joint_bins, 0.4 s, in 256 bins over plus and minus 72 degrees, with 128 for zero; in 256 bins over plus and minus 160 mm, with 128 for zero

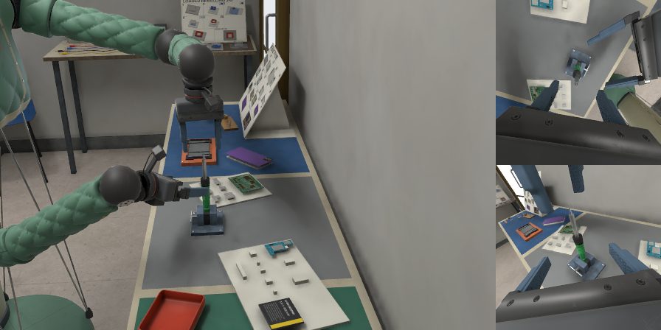R joints 5 11 17 116 70 -84 129, 699 -300 146, 54 75 -37, 81 -58 0, 110. L joints 75 3 -78 85 -107 99 3, 738 -245 230, 0 0 -100, -97 -25 0, 71. Torso joints 779. Base. Camera 902 -1485 743, -4 91 -42, 100 3 -2

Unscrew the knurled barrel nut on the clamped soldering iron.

128 128 128 128 128 128 128 255 125 129 121 125 126 120 102 94 128 128 128 128
